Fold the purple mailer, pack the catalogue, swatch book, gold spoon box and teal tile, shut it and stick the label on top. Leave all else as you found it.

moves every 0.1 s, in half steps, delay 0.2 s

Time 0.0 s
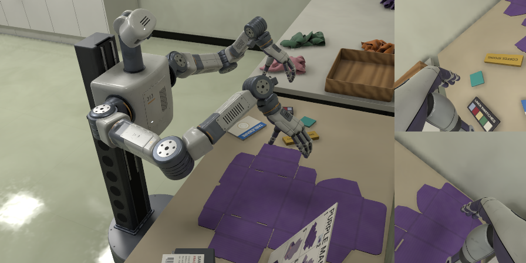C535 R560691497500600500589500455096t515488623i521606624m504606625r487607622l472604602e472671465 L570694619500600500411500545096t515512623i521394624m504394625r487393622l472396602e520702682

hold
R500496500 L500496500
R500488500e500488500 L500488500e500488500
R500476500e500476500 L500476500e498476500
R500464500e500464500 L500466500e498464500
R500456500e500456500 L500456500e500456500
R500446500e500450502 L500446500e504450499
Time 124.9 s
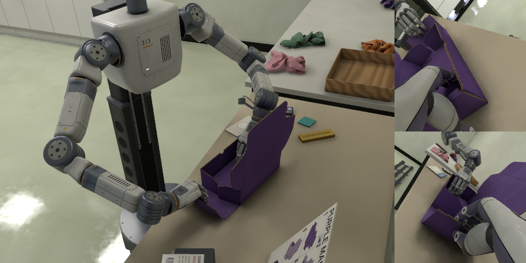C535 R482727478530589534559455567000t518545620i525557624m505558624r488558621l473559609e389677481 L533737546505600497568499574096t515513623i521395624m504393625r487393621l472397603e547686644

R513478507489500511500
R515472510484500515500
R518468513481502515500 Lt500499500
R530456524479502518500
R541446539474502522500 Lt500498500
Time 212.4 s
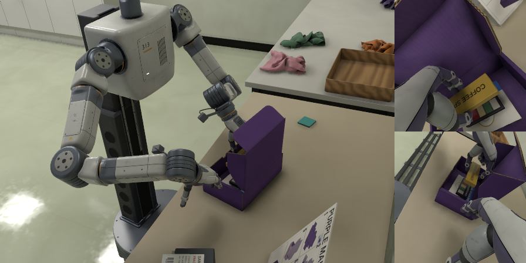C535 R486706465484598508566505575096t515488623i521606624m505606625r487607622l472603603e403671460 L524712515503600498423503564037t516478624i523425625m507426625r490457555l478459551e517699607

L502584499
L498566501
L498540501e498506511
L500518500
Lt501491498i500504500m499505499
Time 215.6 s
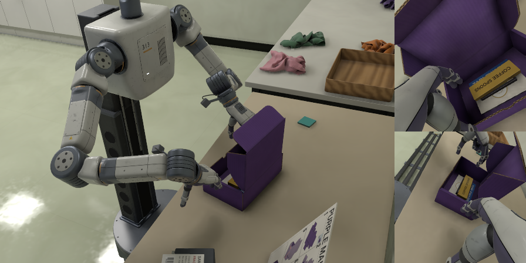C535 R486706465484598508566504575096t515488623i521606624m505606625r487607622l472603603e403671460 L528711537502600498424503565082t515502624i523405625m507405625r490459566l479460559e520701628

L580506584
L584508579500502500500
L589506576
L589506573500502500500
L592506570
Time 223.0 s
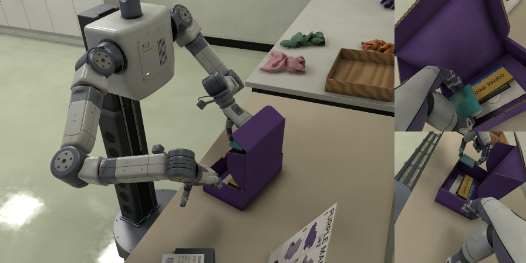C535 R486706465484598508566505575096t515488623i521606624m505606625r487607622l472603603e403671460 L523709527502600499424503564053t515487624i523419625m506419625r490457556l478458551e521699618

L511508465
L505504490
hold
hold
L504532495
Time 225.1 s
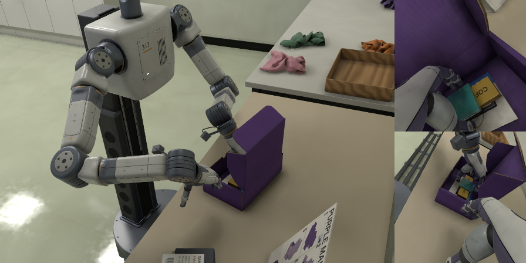C535 R486706465484598508566505575096t515488623i521606624m505606625r487607622l472603603e403671460 L525729513502600498423503564071t515496624i523410625m506410625r490458559l479460553e515701611

Lr500500502
Lr500500502l500500502
hold
R503500498 L500496500r500500502l500500502
R523504481 L500472500r500501501e511492495
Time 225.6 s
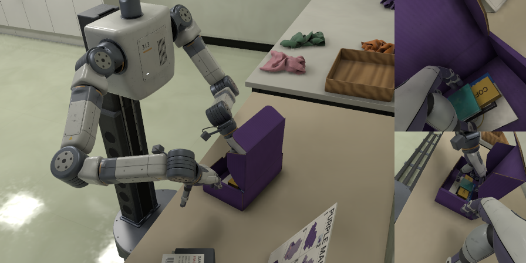C535 R486706465484598508566505575096t515488623i521606624m505606625r487607622l472603603e403671460 L525729513502600498423503564072t515497624i523410625m506410625r490459564l478461558e515701611

R546510461502502499500 L500448500r500501501l501500501e517486486
R565524456 L501436502e517484482
R573540463502502499500 L497432502e513484480
R575550473 L481422515e510486482
R574556482501500497500 L463410528t500505500i500494500m500494500e509486480
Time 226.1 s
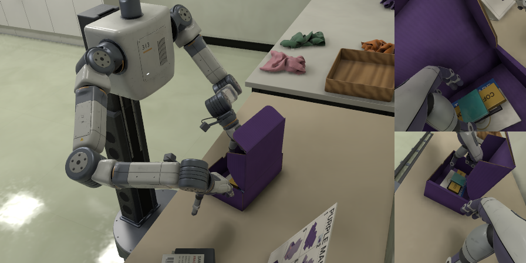C535 R496710458485598510567503574096t515488623i521606624m505606625r487607622l472603603e413673460 L525718514502600498423503564072t515497624i523410625m506410625r490460566l479461559e518699609

R560552490501502497500 L458414534502500503500t500516499i500484499m500484501e514482477
R544542495501502497500 L461420532504500507500e531466473
R525524498 L468422528507500507500m500490500e549444469
L472416523507500507500e585398470
L477410517507500507500e610350472
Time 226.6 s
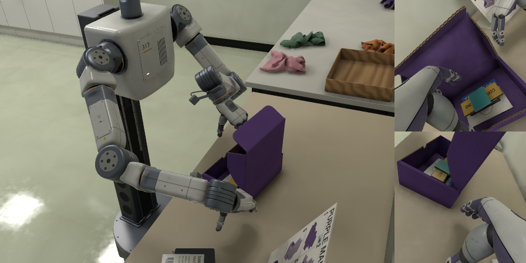C535 R512722455486598512568501574096t515488623i521606624m505606625r487607622l472603603e432675465 L516696521500600499423500564096t515511623i524395624m506396626r490460566l479461559e522694603

L485400514507500507500e600330474
L499394503508500509500e570338477
L515396486508500509500e546354483
L538412464508500509500e530368491
L560442445505500508500e521388503
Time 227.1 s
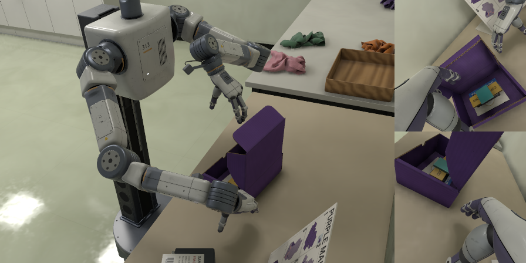C535 R512722455486598511568501574096t515488623i521606624m505606625r487607622l472603603e433675465 L513671524494600505423492564096t515513623i523394624m506394625r490460566l479461559e544659596

L577480434505500508500e511408502
L580514432505498508500e501448494
L571536440504498507500e495488489
L550548456504500507500e492514484
L528566477e496532493
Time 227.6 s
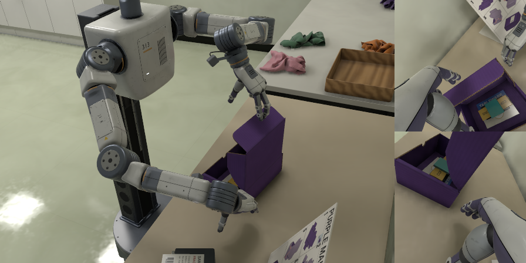C535 R512722455486598511568501574096t515488623i521606624m505606625r487607622l472603603e433675465 L529664509486598512424482562096t515513623i523394624m506394625r490460566l479461559e548633594

L508590495t500498501i500502501m500502500e500550507
L482582516500500500500m500501500e504546517
L459544536t500497501i500503501m500502500
L449518542
L452516540
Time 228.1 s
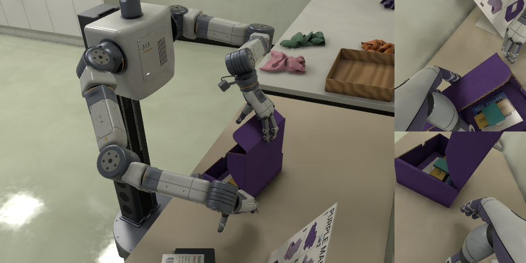C535 R512722455486598511568501574096t515488623i521606624m505606625r487607622l472603603e433675465 L532681507484598514425479562096t515511623i523396625m506395625r490460566l479461559e547641594

L465516527m500501500
L484510512
Li501500500
hold
R500500500
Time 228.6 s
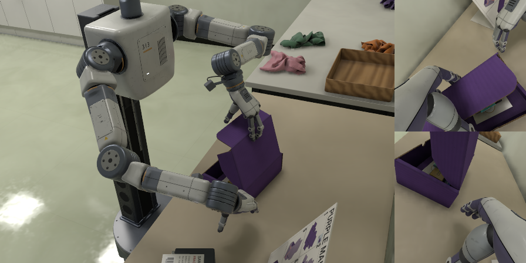C535 R512722455486598511568501574096t515488623i521606624m505606625r487607622l472603603e433675465 L523684514484598513424480562096t515509624i523397625m506396625r490460566l479461559e549644598

hold
R506500506 L495504503500500500500t500497501m500501500
R522502527 L481518515494500494500t500492502i500502501m500504501r500500499l500500499
R540506548 L468532528492500491500t500491502i500503501r500500497l500500498
R554508565 L463538531494500494500l500500497
R560510571 L466542529497500495500m500503500r500500497
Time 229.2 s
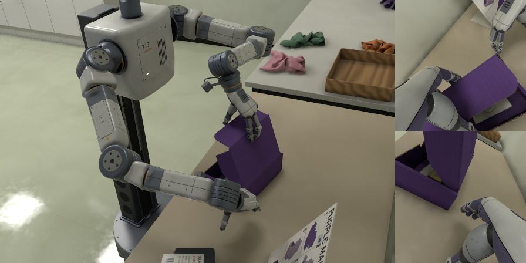C535 R515723458486598511568501574096t515488623i521606624m505606625r487607622l472603603e434675466 L521686516487599511424483563093t515505625i524397625m506397625r490460565l479461559e549645599

R561510573 L471552525490500485500r500499498l500499498e499522510
R562512572 L473558524484500479500
R562510572 L484540515489500486500t500494501i500501500m500501500r500499499
R559510567 L496520505m500501501
R551510558
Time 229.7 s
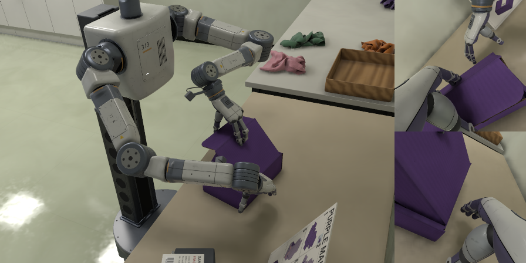C535 R530725477486598511568501574096t515488623i521606624m505606625r487607622l472603603e445678473 L513697523500600500423500564093t515506625i524398626m506399625r490459562l478460556e549651602

R537510543
R519504523
R509502506
hold
R501502497
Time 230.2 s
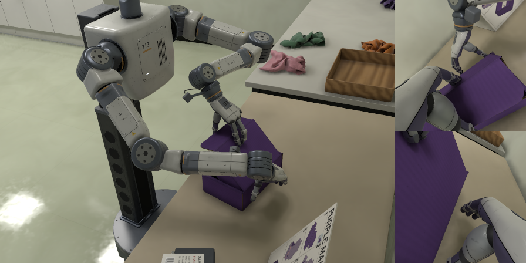C535 R540727489486598511568501574096t515488623i521606624m505606625r487607622l472603603e454679480 L512697523501600499423502564093t515506625i524399626m506398625r490459561l478460556e548652602

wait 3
R502502496
hold
hold
R500502500 L503506498503500505500i500499500
R496506505 L506500498510500512500t500496501m500501500
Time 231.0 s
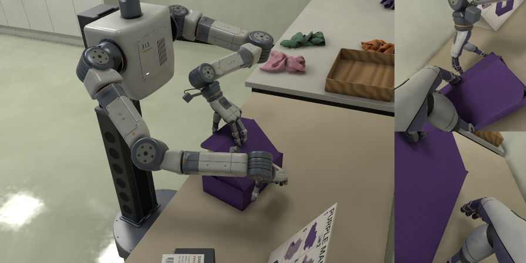C535 R540727488487598511568501574096t515488623i521606624m505606625r487607622l472603603e454679480 L512697523501600499423502564093t515506625i524399626m506398625r490459561l478460556e548652602

R492510510 L506494498518500521500t500501500m500499500
R489512512 L508490497523500525500
R488510510 L510490496522500527500i500499500m500502501r500499503l500501502
R493506507 L515502490519500523500t500497501i499500500r500501505l501501504
L519516485512500516500t500492502i500503501m500504501r500501503l501501503
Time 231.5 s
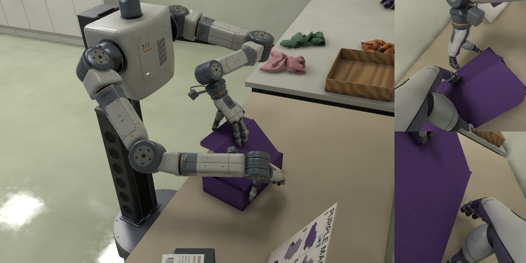C535 R538729490487598511568501574096t515488623i521606624m505606625r487607622l472603603e452681480 L513695523488599510424484563096t515509624i524397625m506397625r490459561l478460556e549651601

L511524491500500500500t500492502i500503501m500504500r500501499l501500500
L500524500488500484500t500492501i500503501m500504500l500500497
L493522507481500477500t500494501i500503501m500503500r500500497
L491522508479500475500t500494501i500503501m500503501r500500497l500500498e501508509
L498526501478500473500t500494500m500504500r500500497l500499498
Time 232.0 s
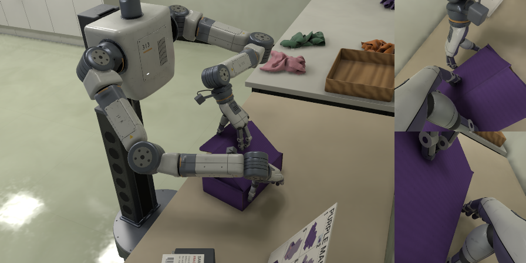C535 R538729491486598511568501574096t515488623i521606624m505606625r487607622l472603603e451682480 L515699521487599511424483563085t515500626i524400626m507402625r490460563l479461557e548653601

L507530493476500473500t500500499i500501500m500501500r500499498
L517530486483500480500
L524528482t500499500m500499500
L528524477500498500500t500495501m500501500r499500501l500500501
L525520479503500505500t500495501i500498499
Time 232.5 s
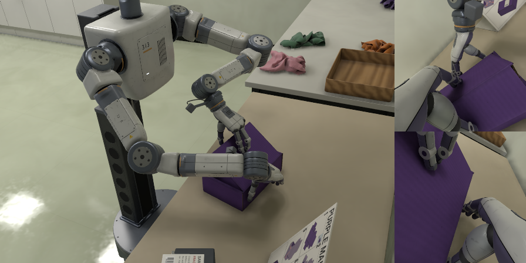C535 R538729491487598511568501574096t515488623i521606624m505606625r487607622l472603603e451682480 L517706520507600494423509564081t515501625i523405627m507404626r491459560l479460554e548656603

L517518486501500502500i500497499
L507520496497500495500
L500516500
hold
Rt502500500i501500500 L502506499500500500500
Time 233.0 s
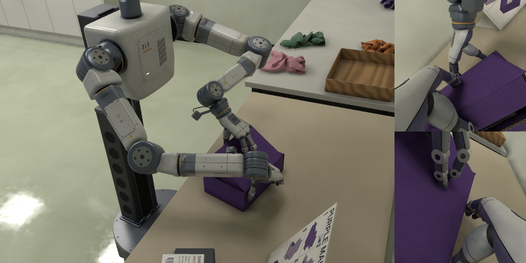C535 R537729491487598511568501574096t514487623i521606624m505606625r487607622l472603603e451682480 L521710516508600494423510563081t515501625i523406627m507405626r490459561l478460555e547658603

hold
Rt502501500
hold
hold
Ri501498501
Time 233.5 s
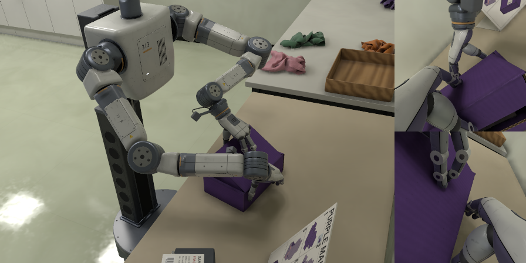C535 R538729491487598511568501574096t514488623i521606624m505606625r487607622l472603603e451682480 L521711516508599493423511563081t515501625i523406627m507405626r490459561l478460555e547659603

Ri501497501
Rt502501501i501496501
Ri501495501
Ri501495501
Rt503501500i501495502
Ri500495502 L503506501498500497500e502494499
Ri500494502 L501514502491500489500
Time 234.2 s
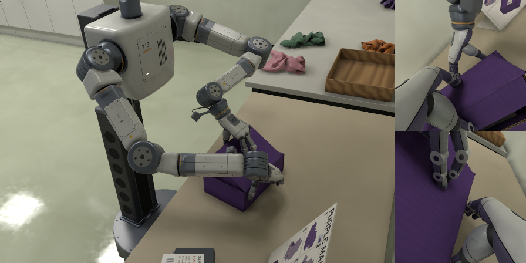C535 R538729491487598511568501574096t515488623i521602625m505606625r487607622l472603603e451682480 L521711516508599493423511563081t515501625i523406627m507405626r490459561l478460555e547659603

L499518503489500486500
Rt502501500 L491516508
Rt502502500i501498500 L480512517497500495500
Rt502503500i501499500 L463508531494500494500
Rt501502501i501503499 L452510540492500491500t500496500i500501499
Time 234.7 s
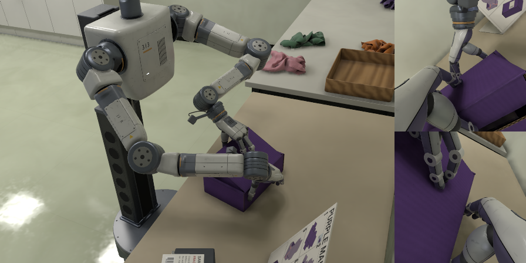C535 R538729491487598511568501574096t515488622i521597627m505606625r487607622l472603603e451682480 L520713517515598487425520563082t515501625i523404627m507405625r490459561l478460555e546660603

Rt499499501i500508498 L453516537t500497500m500503500e490522499
Rt498498500i500509498 L462524529t500498500i500501500e491518496
L470530524e490520499
L475536521i500501499e489522502
L484538512t501498500i500501499m500502500e490520504
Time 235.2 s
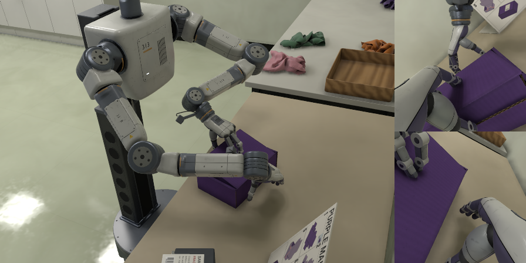C535 R538729491486598511568501574096t516489623i522604625m505606625r487607622l472603603e451682480 L511717525520596483426526562079t514497626i523403627m507404625r490459561l478460555e544665604

R501486494 L489534509i500500499e492518503
R503452479 L494520506t500498500i500500499m500502500r500499499l501500499
R497428462501504494500t500515502i499491501m499491500r500491500l500492504e490474469 L498506504t500497500i500502499m500504501
R478436443503512486500t500518502i499488501m499488500r500488500l500490505e450488458 L498482501t500496500i500503500m500506501r500499498
R452456431505518478500t500516501i500487500m500488500r500488500l500490505 L501464502505506504500t500495500i500504500m499507501l500500499
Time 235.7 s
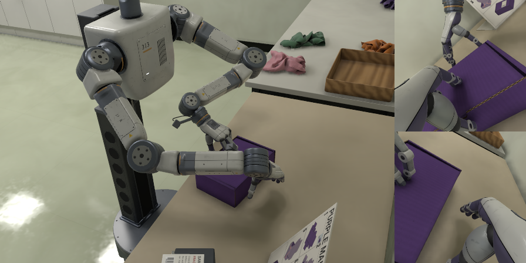C535 R538723488487599511568501573096t515488623i522605624m504606625r487607622l472603603e451680478 L508722527522596482426528561077t515495626i523403627m507402624r490459561l479460555e542670604

R430464424507522474500t500512500i500489500m500488500r500488500l500489503 L507458500507520503500t500510499i501498498m500497500r500501506l500501505
R420466423507522474500t500512500i500488500m500488500r500488500l500489502 L515464502510532501500i501493497
R428474435507518477500t500514500i500487500m500488500r500488500l500487501 L522476505510532501500e533444536
R461488465504510488500t500512500i500488500m500488500r500488500l500489500 L515488502
Rt500510500i500488500m500488500r500488500l500490500
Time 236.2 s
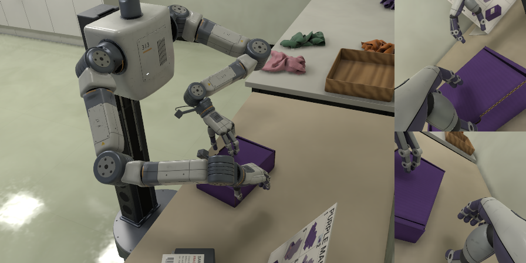C535 R523711470510598516578482561058t515512625i521585626m504586625r487586622l473584610e429681468 L510714528518597485436523574081t515501625i524406626m507404625r490460565l478461559e547663608

Rt500502500i500495500m500488500r500489500l500497500
Rt500502500i500495500m500495500r500495500l500497500
Rt500499500i500499500m500500499r500496500l500498500
Rt501512498i500493499m500499499
R474494481502506492500t500505499i500497500m500498500 L510496501503512501500
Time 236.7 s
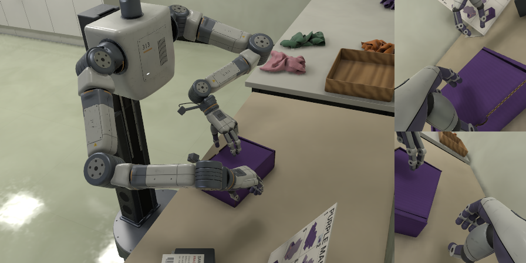C535 R521710468513598517579479558035t515522625i521572625m504571625r487572622l473574610e422682467 L511713528516598486439521577085t515503625i524403625m507403625r490459566l478461559e549658610

R420482442507518477500t501516496i500491498m500494499 L532486506510534501500
R381474417507528467500t499496501i500501501m500498501 L546476509513546501500
R377474419507528467500i500502500 L543476508513546501500e525424562
R393482433505524471500t499491502 L539482506513540501500e518430548
R401490435506522472500i500502500m500501500 L543486504511538502500e512434537
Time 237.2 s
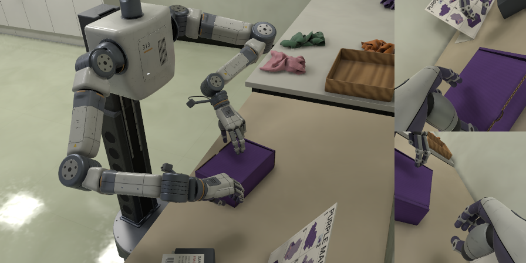C535 R505706456532593517581464546021t515531623i521566625m504568625r487570622l473572610e403683467 L518710529513599489459515590085t515503625i524403625m507403625r490459566l478461559e553650618

R404496438507520474500 L543488504511538502500
R398500437507522474500 L541486505511538502500
R398502440507522474500 L538486504511538502500
R399508438507522474500 L538488504510538501500
R405514440507520474500 L538490504510538501500
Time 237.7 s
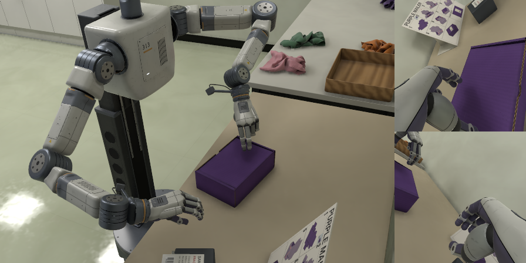C535 R479703439557581513576441527030t515525624i521569625m504569625r487570622l473572610e377684477 L528707531508600496493505600085t515503625i524403625m507403625r490459566l478461559e556632627

R407524440507520474500 L541490505511536502500
R414538443507522474500 L543490504511534502500
R425558446508522476500e518528521 L540490503512536500500
R448572455507520474500e534528512 L538492504512538500500
R482576471507522474500 L539492506511540502500
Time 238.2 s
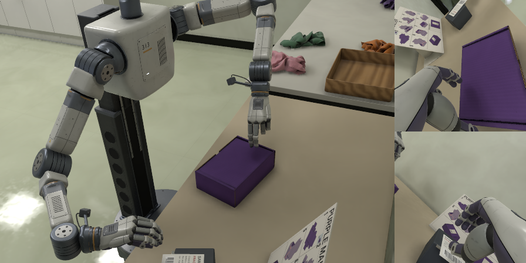C535 R455708423577564504563423509030t515525624i521569625m504569625r487570622l473572610e373692489 L539704532507600503525495597085t515503625i524403625m507403625r490459566l478461559e554616625

R507564488505518478500 L537494505511540502500
R511536498502510489500 L529496505511538502500
L520498502508532502500
L508500502504518500500
L503500501502506499500
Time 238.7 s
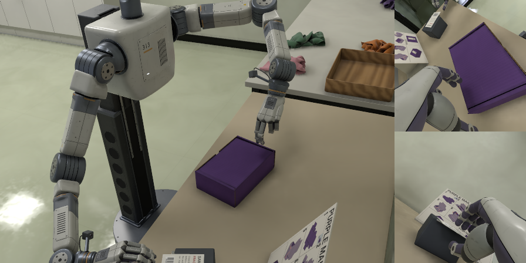C535 R452722417587550495549413497030t515525624i521569625m504569625r487570622l473572610e382700492 L548702533508599510557487581085t515503625i524403625m507403625r490460566l478461559e555625624

L500500500
hold
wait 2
R500498500
R501498502
hold
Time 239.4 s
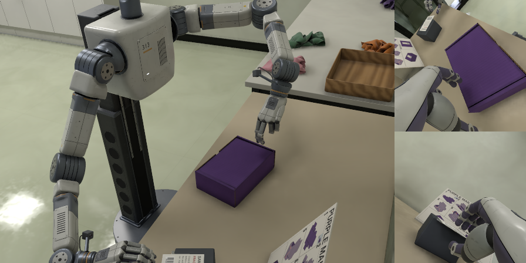C535 R452722417587550495550413497030t515525624i521569625m504569625r487570622l473572610e382700492 L548702533508599511561486578085t515503625i524403625m507403625r490460566l478461559e555627623

hold
hold
R520504494t500502500r500496500l500495500
R541506490t501506499i500497500m500498500r500494500l500494500
R544506491t500505500i500496500m500495500r500495500l500496500
R535502495t500504500i500495500r500496500l500496500
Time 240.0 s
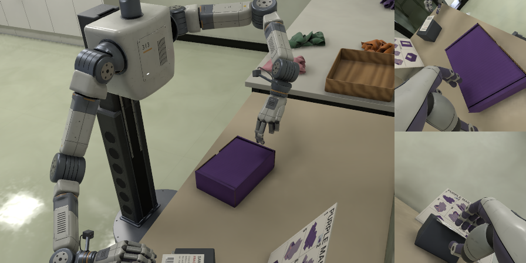C535 R453722417586550495550413497030t515525624i521569625m504569625r487569622l473571610e383700492 L548702533509599511561486578085t515503625i524403625m507403625r490460566l478461559e555627622

R528500499t500503500i500495500m500495500
R524500501t500501500i500499500m500499500
R514500500t500506498i500497499m500498499
Rt500501500i500499500m500499500
Rt500506498i500496499m500498499
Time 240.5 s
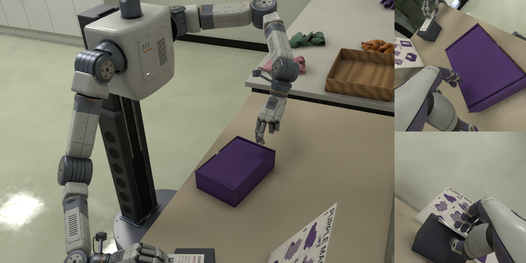C535 R462723416586550495550413497018t515531624i521563625m504564625r487563622l473565610e389701490 L548702533509599511561486578085t515503625i524403625m507403625r490460566l478461559e555627622

R500500500t500500501i500497500m500496500r500495500l500494500
Rt500501501i500496500m500496500
Rm500496501r500494500l500494499
Rt500502501i500497501m500496501r500494500l500494499
Rt500504500i500501500m500495500r500494500l500494500
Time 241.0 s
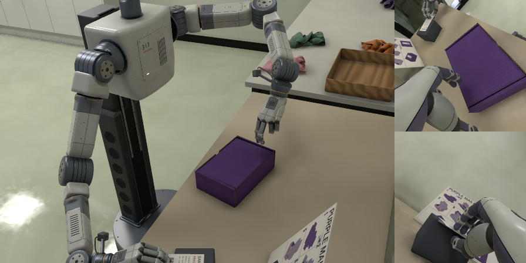C535 R463723416586550495550413497010t515534624i521559625m504560625r487559622l473559610e389701490 L548702533509599511561486578085t515503625i524403625m507403625r490459566l478461559e555627622

Rt500505500m500501500r500494500
Rt500505500r500500499
Rt500505500
Rt500502499m500499499r501499499l500502500
Rt500505498i500497499m500496499
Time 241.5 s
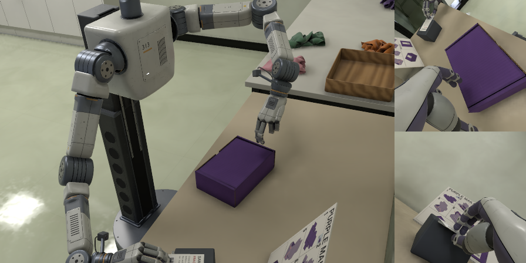C535 R463722416587550495550413498005t515539625i521560625m504559626r487555622l473553610e389701490 L548702533509599511561486578085t515503625i524403625m507403625r490459566l478461559e555627623

Rt501510496i500494498m500495498r501497499
Rt501513495i500493498m500495498r500496498
hold
Rt501509496m501494498
hold
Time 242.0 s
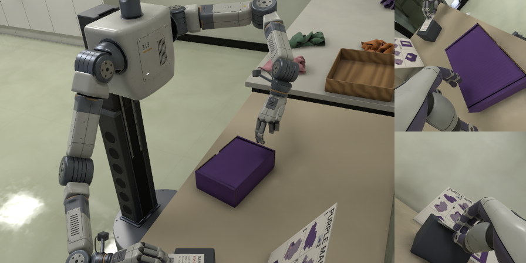C535 R463722416587550495550413498000t515543623i521557624m504558625r487556622l473555610e389701490 L548702533508599511561486578085t515503625i524403625m507403625r490459566l478461559e555627623

hold
Rt501509497m500495498
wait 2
Re491494494
Re485488491
Re481486489
R500498500e479488492
